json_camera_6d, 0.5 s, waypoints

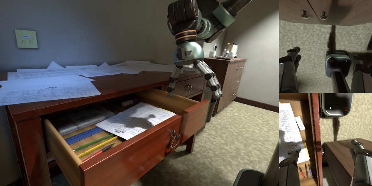R 158 0 453, 14 98 11, 72 -3 -70, 126, tips 0 -75 145, 12 73 147, -12 73 147. L 467 201 -32, -6 95 31, -71 -26 66, 126, tips 0 75 145, 12 -74 147, -12 -74 147. Camera 300, 6 -95 -31
{"right": {"position": [0.158, 0.000, 0.453], "rotation": [0.681, -0.178, 0.710, 0.718, -0.025, -0.696], "gripper": 0.126, "thumb": [0.000, -0.075, 0.145], "index": [0.012, 0.073, 0.147], "middle": [-0.012, 0.073, 0.147]}, "left": {"position": [0.467, 0.201, -0.032], "rotation": [-0.704, 0.183, -0.686, -0.708, -0.257, 0.658], "gripper": 0.126, "thumb": [0.000, 0.075, 0.145], "index": [0.012, -0.074, 0.147], "middle": [-0.012, -0.074, 0.147]}}

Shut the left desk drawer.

{"right": {"position": [0.236, 0.036, 0.407], "rotation": [0.705, -0.178, 0.687, 0.665, -0.169, -0.727], "gripper": 0.126, "thumb": [0.000, -0.075, 0.145], "index": [0.012, 0.074, 0.147], "middle": [-0.012, 0.073, 0.147]}, "left": {"position": [0.467, 0.202, -0.032], "rotation": [-0.704, 0.182, -0.686, -0.708, -0.258, 0.658], "gripper": 0.126, "thumb": [0.000, 0.075, 0.145], "index": [0.012, -0.074, 0.147], "middle": [-0.012, -0.074, 0.147]}}
